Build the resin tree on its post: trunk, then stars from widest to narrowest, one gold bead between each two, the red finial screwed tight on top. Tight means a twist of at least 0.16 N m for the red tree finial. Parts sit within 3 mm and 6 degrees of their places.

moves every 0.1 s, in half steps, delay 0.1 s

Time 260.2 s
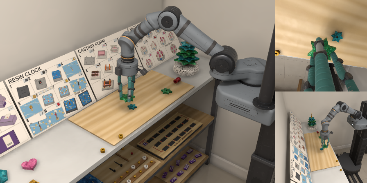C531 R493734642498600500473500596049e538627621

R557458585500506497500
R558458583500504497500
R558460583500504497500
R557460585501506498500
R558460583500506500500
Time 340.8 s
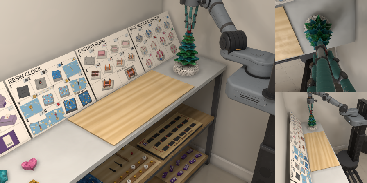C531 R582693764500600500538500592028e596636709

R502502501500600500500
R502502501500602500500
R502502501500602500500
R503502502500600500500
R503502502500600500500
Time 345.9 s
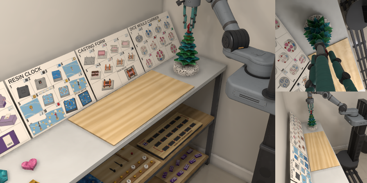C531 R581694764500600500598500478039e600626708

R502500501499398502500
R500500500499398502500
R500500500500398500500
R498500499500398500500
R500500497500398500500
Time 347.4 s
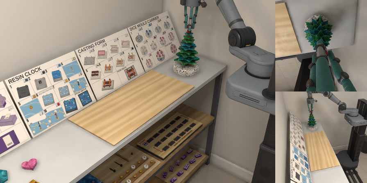C531 R582694764500600500510500599029e605623710

hold
hold
hold
R500500500500500500490
R500500500500510500500
R500500500500548500500
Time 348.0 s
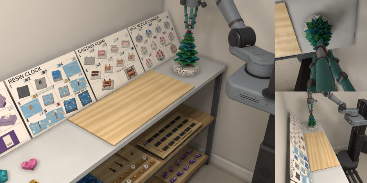C531 R582694764500600500511500599028e605623710

R500500500500584500500
R500500500500602500500
R500500500500604500500e485508494
R500498500500604500500
R500498500498606499500
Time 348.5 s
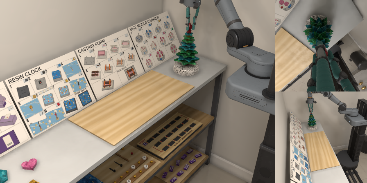C531 R582694764499600500580500560028e602624708

R500498500498604499500
R500498500500604500500
R500498500500606500500
R500498500500604500500
R500498500500604500500
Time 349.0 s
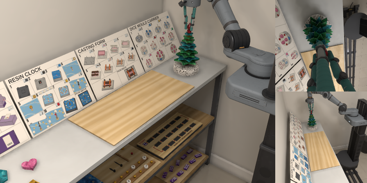C531 R582694764500600500594500466028e600627708

R500498500500604500500
R500498500500604500500
R500498500500606500500e489524504
R500498500500606500500
R500498500500604500500
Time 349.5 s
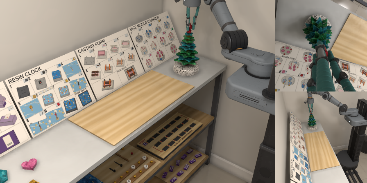C531 R582694764500600500523500403028e597632708

R500498500498604499500
R500498500498604499500
R500498500500604500500
R500498500500604500500e495526506
R502498501498604499500
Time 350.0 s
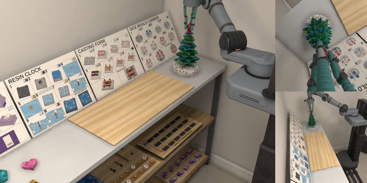C531 R582694764500600500432500427028e596638709

R502498501498604499500
R502498501500604500500
R501498498500596500500e499508504
R500498500500556500500
R502496501500520500500
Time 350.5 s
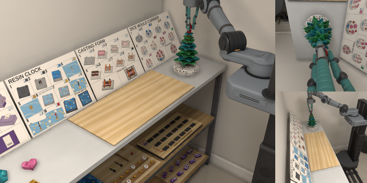C531 R581694764500600500400500509028e596642711

hold
hold
R502496501500498500511
hold
R501498498
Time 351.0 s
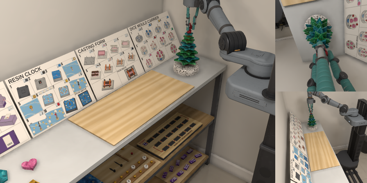C531 R582694764500600501401500513032e596642711

hold
R498502499498488499500
R498500499498450499500
R500500500500412500500
R500500500500394503500
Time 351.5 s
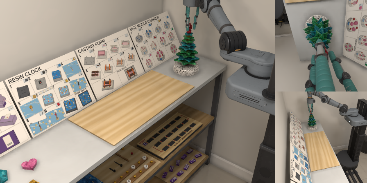C531 R582694764500600500401500487039e596639710

R498500499499392502500
R500500500500392500500
R500500503502392501500
R500498500502394501500e503482492
R500498500502392501500
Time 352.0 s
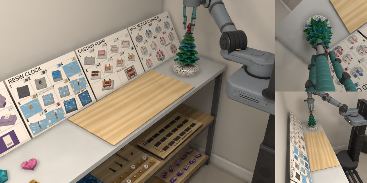C531 R582694764500600500459500409039e597633708

R500500500500392500500
R500500500500392500500
R500500500500392500500
R500498500499392502500
R500498500499390502500
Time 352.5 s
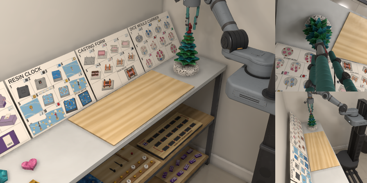C531 R582694764500600500556500417039e599628708

R502500501502392501500
R500500500502394501500
R498500499500394500500
R498500499500392500500
R502500501500392500500
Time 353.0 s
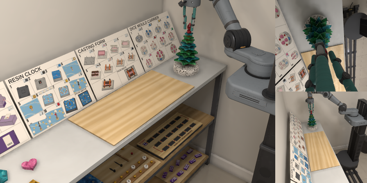C531 R581694764500600500600500504039e602624708

R500500500499392502500
R500500500499392502500
R500500500500392500500
R500500500500402500500
R500500500500442500500
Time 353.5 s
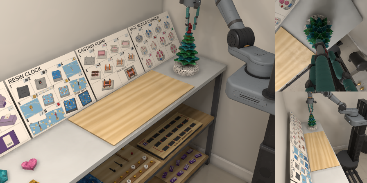C531 R581694764500600500549500587039e605623709

R500500500500480500500
hold
hold
R500500500500502500484
hold
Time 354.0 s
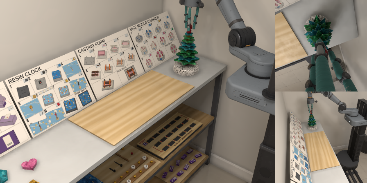C531 R582694764500600500534500594039e605623709

hold
hold
hold
hold
hold
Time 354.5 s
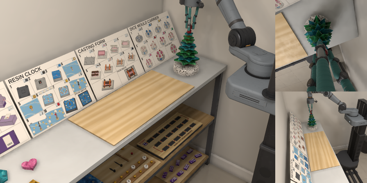C531 R582694764500600500534500594028e605623709

R500500500500500500490
R500500500500510500500
R500500500500546500500
R500500500500584500500
R500500500500600500500
R501500498500602500500e485506494
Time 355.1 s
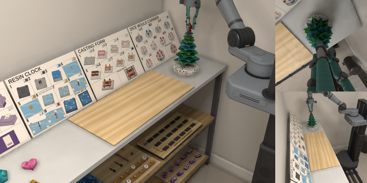C531 R582694764500600500570500571028e604623709

R501500498500600500500
R501500498498602499500
R501500498498602499500
R501500498500602500500
R501500498500602500500
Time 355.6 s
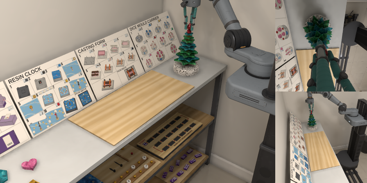C531 R582694764500600500599500484028e601625708

R501500498500602500500
R501500498500602500500
R501498498500602500500
R501498498500602500500
R501498498500602500500e489524504
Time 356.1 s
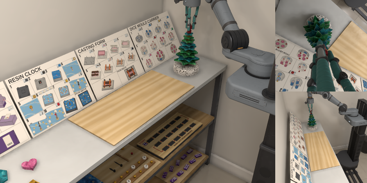C531 R582694764500600500544500410028e599628708

R501498498500602500500
R501498498500602500500
R501498498500602500500
R501498498500602500500
R501498498500602500500
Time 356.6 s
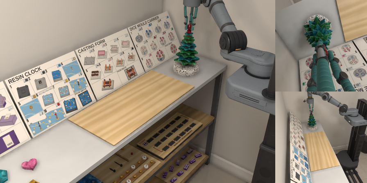C531 R582694764500600500451500413028e597634708

R501498498500602500500
R501498498500600500500e496524509
R501498498500602500500
R501498498500602500500
R501498498500590500500
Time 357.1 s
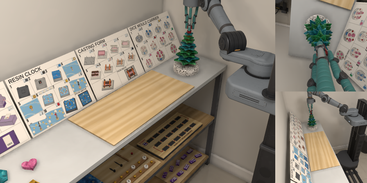C531 R582694764500600500401500490028e596641710

R500498500500556500500
hold
hold
hold
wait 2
R500496500
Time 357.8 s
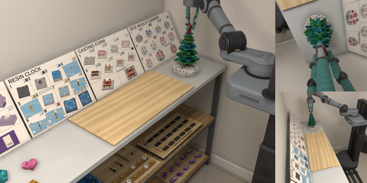C531 R582694764500600500403500524028e596642711

hold
hold
R500496500500500500511
hold
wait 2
R500502500500490500500
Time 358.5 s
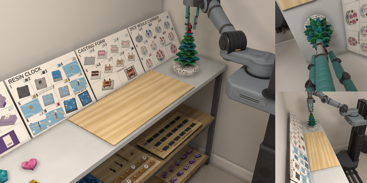C531 R582693764500600500403500524039e596642711

R500500500500454500500
R501500498500418500500
R501500498500400500500e501484496
R498500499500398500500
R499500502500398500500
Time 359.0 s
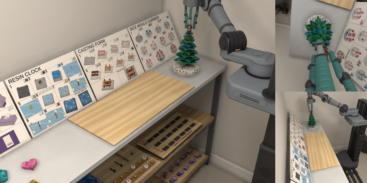C531 R582694764500600500411500454039e596638710

R500500500500398500500
R500498500502398501500
R500498500500398503500
R500498500499400502500
R500500500500400500500
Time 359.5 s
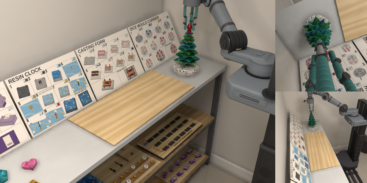C531 R582693764500600500486500401039e598631708

R499500502502398501500
R500500500502398501500
R500500500500398500500
R500498500500400500500
R500500500500398500500
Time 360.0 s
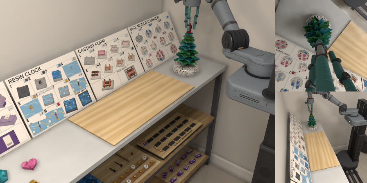C531 R582693764500600500573500432039e600627708

R500500500500398500500
R500500500500400500500
R500500500499400502500
R500500500499400502500
R500500500500398500500
